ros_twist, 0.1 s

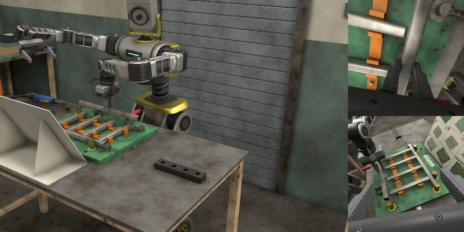R 437 -270 304, 2 91 -42, 100 -2 0, 110. L 284 12 88, 0 0 -100, -98 -18 0, 20. Base. Camera 1321 1393 726, -68 -63 -36, -69 73 2

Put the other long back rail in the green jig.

right_twist: {linear: {x: 0.000, y: 0.000, z: 0.000}, angular: {x: 0.00, y: 0.00, z: 0.00}}
right_gripper: {position: 0.110}
left_twist: {linear: {x: 0.000, y: 0.000, z: -0.030}, angular: {x: 0.00, y: 0.00, z: 0.00}}
left_gripper: {position: 0.000}
cmd_vel: {linear: {x: 0.000, y: 0.000}, angular: {z: 0.00}}
